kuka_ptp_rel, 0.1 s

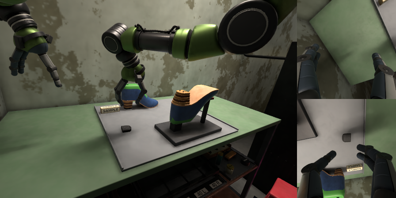R joints -27 20 71 -32 -111 -53, 543 -52 143, 9 3 -99, 25 97 6, 51, tips 0 -35 145, 12 33 146, -12 33 146. L joints 5 38 57 27 -112 40, 691 224 227, 25 -2 -97, -72 -67 -18, 126, tips 0 75 145, 12 -74 147, -12 -74 147. Torso joints 817. Base. Camera 96 241 342, 71 -62 -33, -64 -77 9

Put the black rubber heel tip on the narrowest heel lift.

R: PTP_REL {A1 0.17, A2 1.27, A3 -3.83, A4 1.01, A5 1.51, A6 1.67}
R: GRIP(50.9)
L: PTP_REL {A1 -0.01, A2 -0.10, A3 0.21, A4 0.02, A5 -0.08, A6 0.05}
